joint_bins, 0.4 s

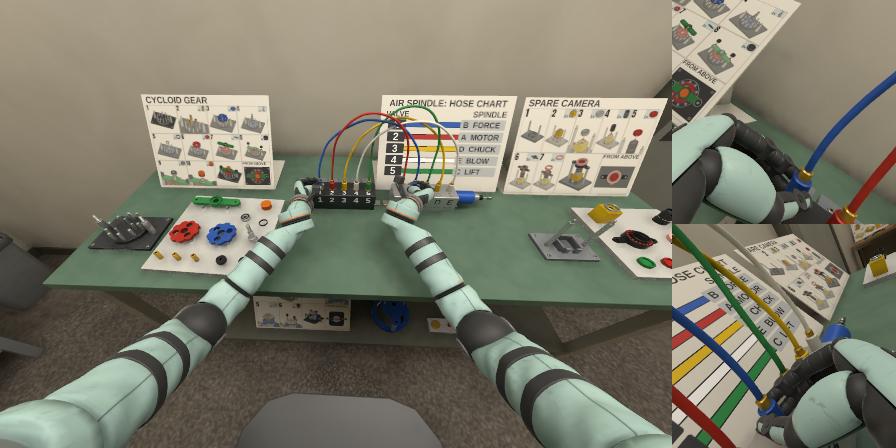R joints 46 10 -18 71 -24 -77 172, 708 -213 85, 96 8 -27, 8 -100 -3, 9, tips 13 27 104, 18 49 105, 4 49 104. L joints 44 13 -24 75 -16 -45 144, 708 88 83, 75 -60 -28, -64 -77 -5, 9, tips 14 -27 104, 17 -49 106, 3 -48 105. Torso joints 241. Base. Camera 142 4 516, 67 4 -74, 5 -100 -1

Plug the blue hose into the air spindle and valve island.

128 127 130 125 125 131 128 0 128 128 128 128 129 129 128 128 128 129 127 128 125 126 130 129 0 128 128 128 128 128 128 128 128 128 128 128 128 128
